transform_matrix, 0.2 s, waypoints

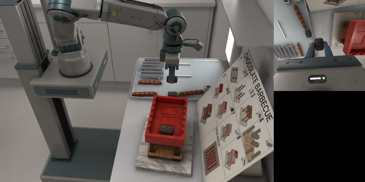R 528 -216 1034, 0 0 -100, -4 -100 0, 28. Base. Camera 521 -1031 1637, -12 76 -63, 99 12 -5
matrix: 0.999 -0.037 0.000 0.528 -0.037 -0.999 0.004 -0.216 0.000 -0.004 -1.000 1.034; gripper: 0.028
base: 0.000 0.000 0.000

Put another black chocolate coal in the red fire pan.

matrix: 0.999 -0.047 0.000 0.525 -0.047 -0.999 0.002 -0.272 0.000 -0.002 -1.000 1.051; gripper: 0.018
